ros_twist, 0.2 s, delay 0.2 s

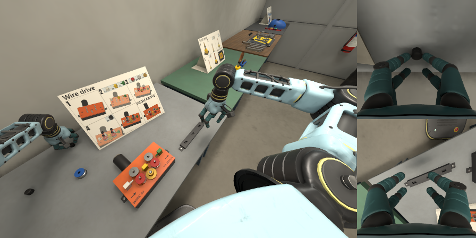R 372 -349 151, 0 0 -100, 1 100 0, 44, tips 18 -30 131, 19 30 131, -19 30 131, -19 -29 131. L 688 311 28, 31 14 -94, -40 91 0, 23, tips 19 19 132, 19 -20 131, -19 -20 131, -19 20 131. Base. Camera 123 -39 574, 58 -32 -75, -48 -88 0

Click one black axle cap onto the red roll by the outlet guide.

right_twist: {linear: {x: 0.000, y: 0.000, z: 0.000}, angular: {x: 0.00, y: 0.00, z: 0.00}}
right_gripper: {position: 0.044}
right_thumb: {thumb_x: 0.000, thumb_y: 0.000, thumb_z: 0.000}
right_index: {index_x: 0.000, index_y: 0.000, index_z: 0.000}
right_middle: {middle_x: 0.000, middle_y: 0.000, middle_z: 0.000}
right_ring: {ring_x: 0.000, ring_y: 0.000, ring_z: 0.000}
left_twist: {linear: {x: 0.000, y: 0.000, z: 0.000}, angular: {x: 0.00, y: 0.00, z: 0.00}}
left_gripper: {position: 0.003}
left_thumb: {thumb_x: 0.000, thumb_y: -0.030, thumb_z: -0.019}
left_index: {index_x: 0.000, index_y: 0.047, index_z: -0.024}
left_middle: {middle_x: 0.000, middle_y: 0.042, middle_z: -0.023}
left_ring: {ring_x: 0.000, ring_y: -0.040, ring_z: -0.023}
cmd_vel: {linear: {x: 0.000, y: 0.000}, angular: {z: 0.00}}
